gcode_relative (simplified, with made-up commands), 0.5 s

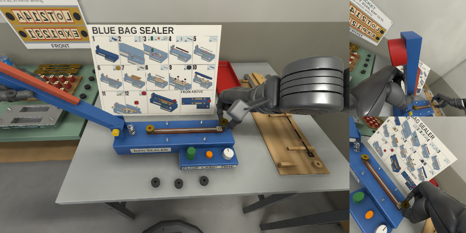R 419 -170 111, 0 -1 -100, 95 31 0, 9, tips 15 30 124, 16 64 125, 7 45 63, -10 42 56, -22 42 51. L 432 269 243, -3 -98 -17, -100 3 0, 16, tips 15 -25 124, 15 -66 126, 6 -45 62, -10 -43 55, -22 -41 51. Base. Head -4 40. Camera 165 -5 447, 64 -5 -77, -7 -100 1

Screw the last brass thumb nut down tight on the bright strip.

T1 G91 G1 X0.4 Y3.6 Z-11.1 A-0.2 B-0.3 C26.4 S0.0
T2 G91 G1 X0.3 Y-0.1 Z-0.1 A0.0 B0.0 C0.0 S1.1
